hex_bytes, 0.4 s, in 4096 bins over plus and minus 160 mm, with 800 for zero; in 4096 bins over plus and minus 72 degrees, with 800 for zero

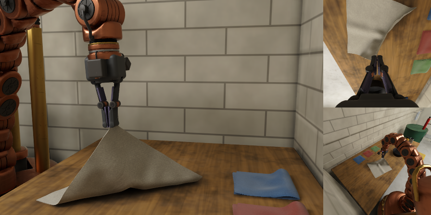R -108 122 635, 7 100 -5, 96 -8 -28, 2. Camera 297, 0 15 99, 100 0 0

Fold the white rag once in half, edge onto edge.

9D551383D85283D475FFF
